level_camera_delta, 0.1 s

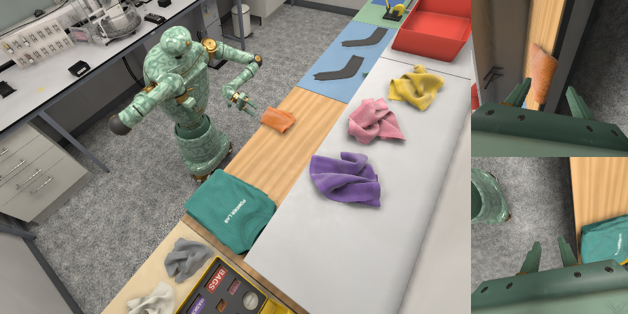R -308 824 805, 21 97 -15, 78 -26 -57, 34. L -14 1030 1030, 75 34 -56, -28 94 20, 70. Base. Camera 1054, -10 82 56, 99 12 0

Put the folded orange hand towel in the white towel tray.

R500500500 L517507500495500494506 B500500500
